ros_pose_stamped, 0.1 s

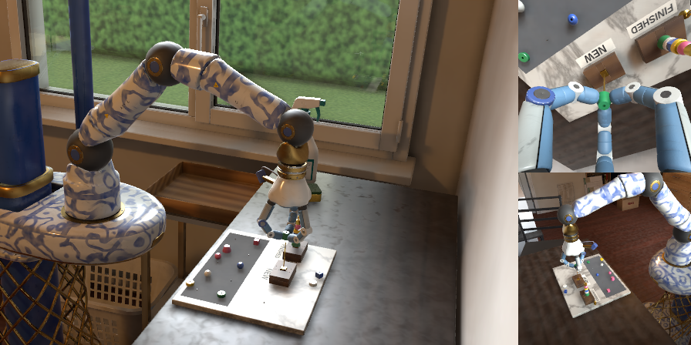R 603 -74 110, 0 0 -100, 84 54 0, 15, tips 0 -16 132, 13 8 132, -13 7 132. Base. Camera 912 -1183 731, -30 88 -38, 94 35 6
pose: {position: {x: 0.6025, y: -0.0735, z: 0.1104}, orientation: {x: 0.481, y: 0.877, z: 0.000, w: 0.001}}
gripper: {position: 0.0150}
thumb: {thumb_x: 0.0000, thumb_y: -0.0161, thumb_z: 0.1323}
index: {index_x: 0.0132, index_y: 0.0077, index_z: 0.1325}
middle: {middle_x: -0.0133, middle_y: 0.0074, middle_z: 0.1325}
base: {forward: 0.0000, left: 0.0000, turn_left: 0.000}

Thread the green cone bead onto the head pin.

pose: {position: {x: 0.6026, y: -0.0735, z: 0.1039}, orientation: {x: 0.481, y: 0.877, z: 0.000, w: 0.001}}
gripper: {position: 0.0004}
thumb: {thumb_x: 0.0000, thumb_y: -0.0126, thumb_z: 0.1305}
index: {index_x: 0.0084, index_y: 0.0047, index_z: 0.1295}
middle: {middle_x: -0.0084, middle_y: 0.0046, middle_z: 0.1296}
base: {forward: 0.0001, left: 0.0000, turn_left: 0.000}
